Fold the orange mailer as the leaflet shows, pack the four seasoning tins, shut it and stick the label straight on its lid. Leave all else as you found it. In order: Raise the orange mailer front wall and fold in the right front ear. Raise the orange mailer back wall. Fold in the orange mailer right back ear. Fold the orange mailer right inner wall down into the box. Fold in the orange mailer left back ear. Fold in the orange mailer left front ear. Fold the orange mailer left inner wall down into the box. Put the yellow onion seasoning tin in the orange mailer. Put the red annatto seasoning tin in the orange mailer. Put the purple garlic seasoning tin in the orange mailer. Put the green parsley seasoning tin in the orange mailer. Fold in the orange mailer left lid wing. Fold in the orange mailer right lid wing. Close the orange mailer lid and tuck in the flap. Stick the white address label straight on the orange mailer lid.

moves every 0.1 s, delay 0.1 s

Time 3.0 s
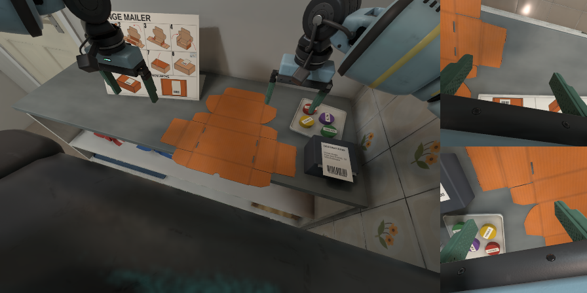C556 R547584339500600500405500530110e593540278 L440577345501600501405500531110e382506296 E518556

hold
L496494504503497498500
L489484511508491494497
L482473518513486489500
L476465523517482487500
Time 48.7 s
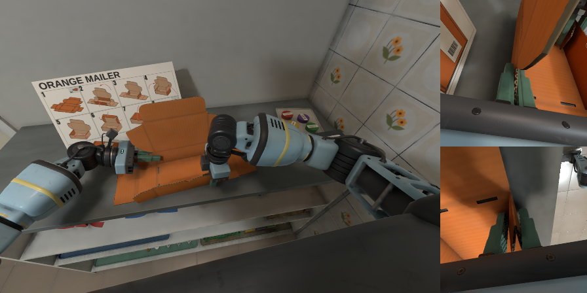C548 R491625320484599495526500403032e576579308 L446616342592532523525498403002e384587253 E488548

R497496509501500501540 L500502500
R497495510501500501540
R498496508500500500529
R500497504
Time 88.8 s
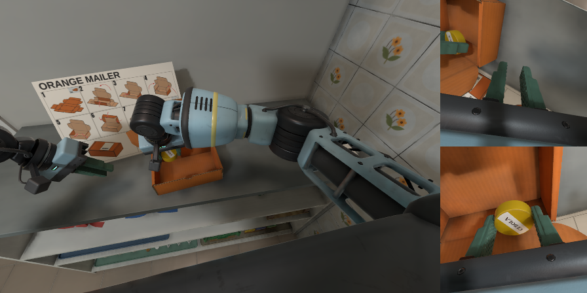C548 R456609336492596528404500472050e538559312 L420600316547584527419553477020e360563231 E488548

R500502500
R501515500
R501528500
R501531501
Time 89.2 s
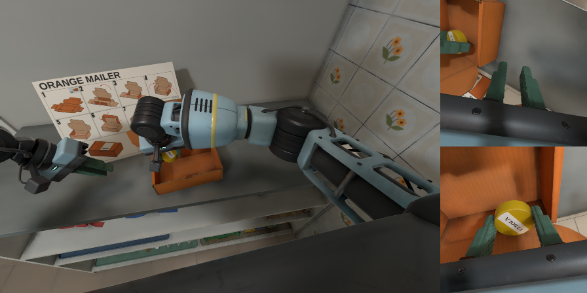C548 R456611336492596528404500472050e538561311 L420600316547584527419553477020e360563231 E488548

R500526500
R500521500e499508498
R500517500500500500511e499505499
R500510500
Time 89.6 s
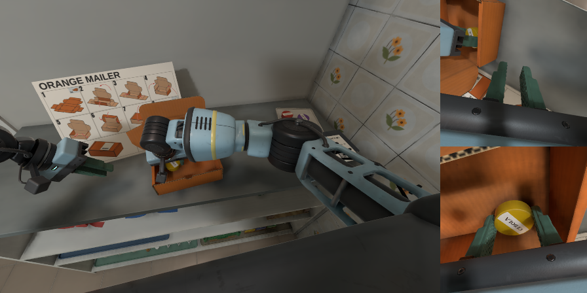C548 R457623335492596528404500472050e538566310 L420600316547584527419553477020e360563231 E488548

hold
hold
R501498500
R500483500
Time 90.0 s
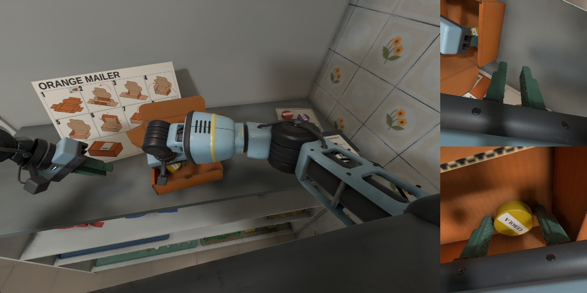C548 R456625335492596528404500473061e538567310 L420599315547584527419553477020e360563231 E488548

R501464501
R506451501500501500500
R515451503500502500500e513474509
R533468508500505500500
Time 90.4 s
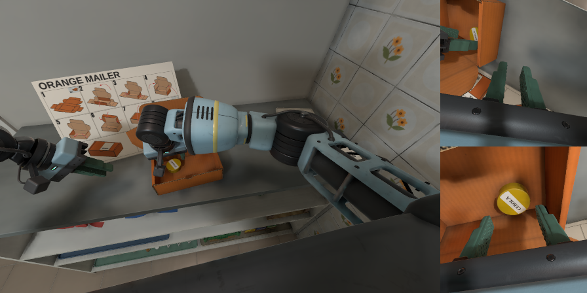C548 R458612336492596528404500473061e540561312 L420599315547584527419553477020e361563231 E488548

R551487513500508500503
R560499515499509500500
R561499516499509500500e553500503
R561500515500509499500e553498500
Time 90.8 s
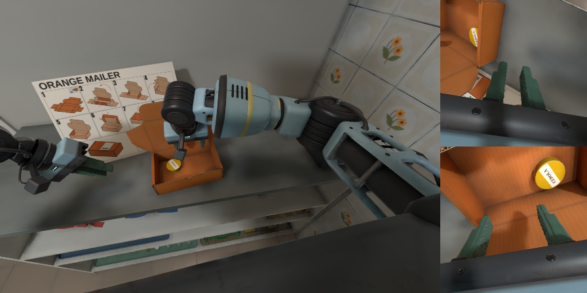C548 R477603341494595529401499483064e557558315 L420600315547584527419553477020e360563231 E488548

R560499514500509499500e551499496
R561500515500509500500e551499492
R560499516500509500500
R559501520501510499500
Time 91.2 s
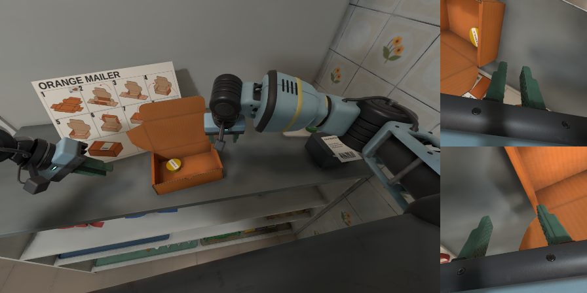C548 R504603347498595530400499497064e581557313 L420599315547584527419553477020e361563231 E488548

R556502525502510499500
R551504533504512498500
R548506541505514497500e517497493
R545507545506514497500e510497496
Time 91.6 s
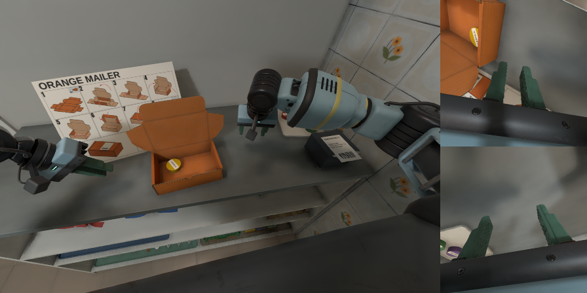C548 R529604358505594533401501513064e597557308 L420599315547584527419553477020e360563231 E488548

R544506546507514498500e506499497
R544507544507514497500e502501499
R545507545508514497497e498502501
R544508545508514497497e493503503
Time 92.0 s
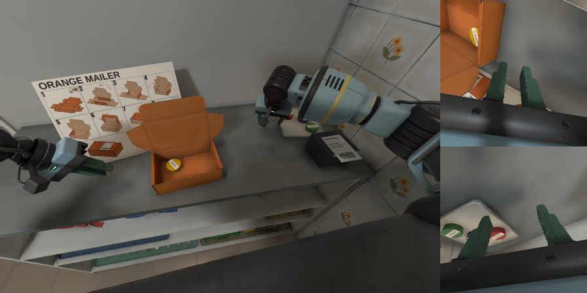C548 R549607378517591539406502534064e599556307 L420599315547584527419553477020e360563231 E488548

R543506545507514497500e488502504
R541507543507513497500e483502507
R537506539507512498500
R532504533506510498500
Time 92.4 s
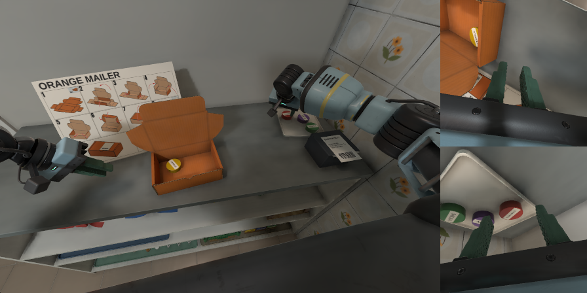C548 R571610400530585543417501555061e592557310 L420599315547584527419553477020e360563231 E488548

R524504525504508498500
R512502514503504499500
hold
hold
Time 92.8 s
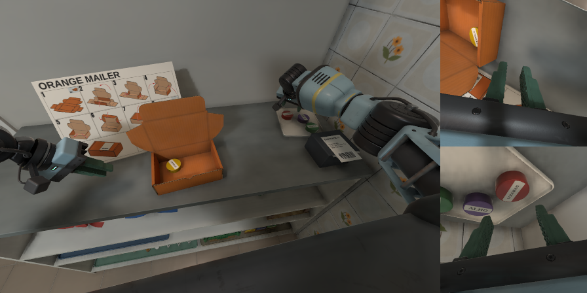C548 R580612408536582544422500563061e586558312 L420599315547584527419553477020e361563231 E488548

hold
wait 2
R499500500
hold
R499500501
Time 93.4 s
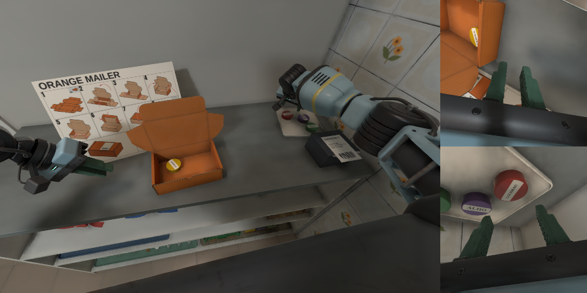C548 R579612408536582545422500563061e586558312 L420599315547584527419553477020e360563231 E488548

hold
hold
hold
R500510501
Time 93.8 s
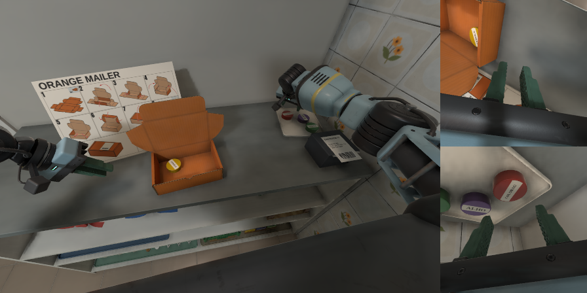C548 R579612409536582545422500563061e586558312 L420599315547584527419553477020e360563231 E488548

R499520503
R499522503
R499519501
R500517500
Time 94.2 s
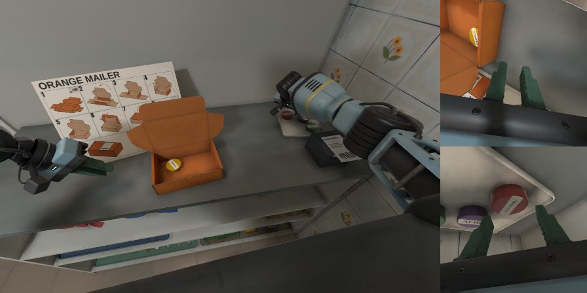C548 R579619409536582545422500563061e583561312 L420599315547584527419553477020e361563231 E488548

R500515500500500500477
R500509500
hold
hold
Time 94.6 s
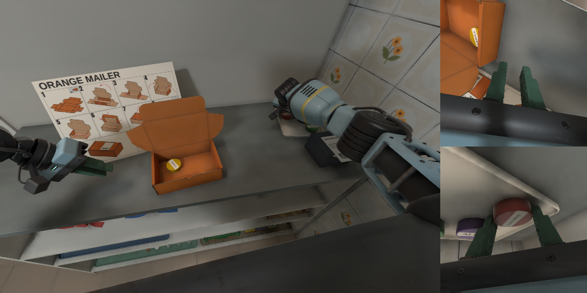C548 R579624410536582545422500563050e580564312 L420599316547584527419553477020e361563231 E488548

R499501500
R499489500
R497475497499499500500
R487471487498496501500e525484496
R475477474496492502500
